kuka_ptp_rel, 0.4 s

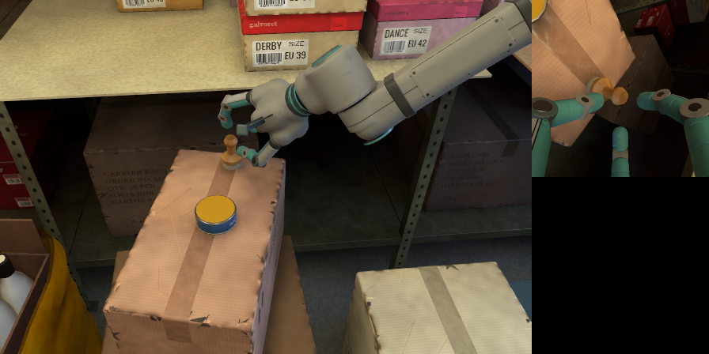R joints 4 22 49 57 -67 31 130, 804 -217 896, 51 -51 -69, -1 -81 59, 50, tips 0 -35 179, 30 17 179, -30 17 179. Camera 827 541 1431, -7 -76 -65, -100 9 0

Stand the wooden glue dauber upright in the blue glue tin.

PTP_REL {A1 0.31, A2 3.62, A3 -1.73, A4 -2.23, A5 0.87, A6 0.01, A7 -1.24}
GRIP(53.4)
SET_thumb({thumb_x 0.0, thumb_y -1.8, thumb_z 0.0})
SET_index({index_x 1.3, index_y 0.7, index_z -0.6})
